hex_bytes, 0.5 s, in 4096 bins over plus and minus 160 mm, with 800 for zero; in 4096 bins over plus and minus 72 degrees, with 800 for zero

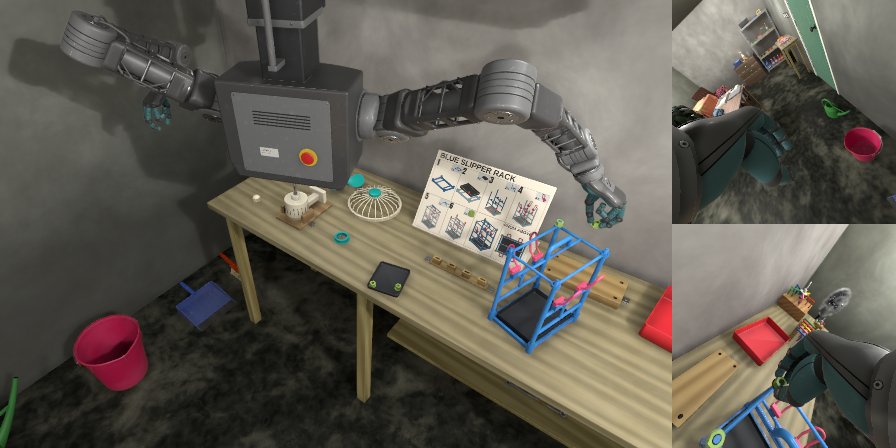R 656 730 888, 0 100 1, 86 0 -51, 11, tips 15 34 124, 24 59 125, 7 60 125, -10 43 56. L -586 625 1309, -1 100 0, 56 1 83, 26, tips 15 -26 124, 24 -68 126, 6 -67 125, -10 -40 66. Base. Camera 1078, -2 63 78, 100 3 0

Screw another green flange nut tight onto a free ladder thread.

6EC9F39628077F37DBFFF800800800800800800800800800800800800800800800800800800B87800800800800800800800800800800800800800800800
